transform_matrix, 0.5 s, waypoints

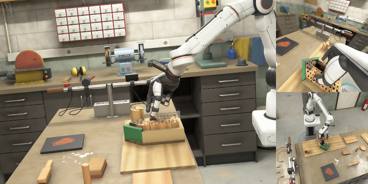R 639 169 137, 35 13 -93, 32 -95 -1, 47, tips 21 20 176, 21 114 178, 9 62 105, -14 57 94, -30 56 85. Base. Camera 431 1725 584, 16 -96 -22, -99 -14 -9
matrix: 0.881 0.317 0.351 0.639 0.291 -0.948 0.126 0.169 0.372 -0.009 -0.928 0.137; gripper: 0.047; thumb: 0.021 0.020 0.176; index: 0.021 0.114 0.178; middle: 0.009 0.062 0.105; ring: -0.014 0.057 0.094; little: -0.030 0.056 0.085
base: 0.000 0.000 0.000

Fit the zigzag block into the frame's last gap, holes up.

matrix: 0.643 0.759 0.102 0.671 0.731 -0.647 0.217 0.092 0.231 -0.064 -0.971 0.139; thumb: 0.021 0.019 0.176; middle: 0.008 0.062 0.105
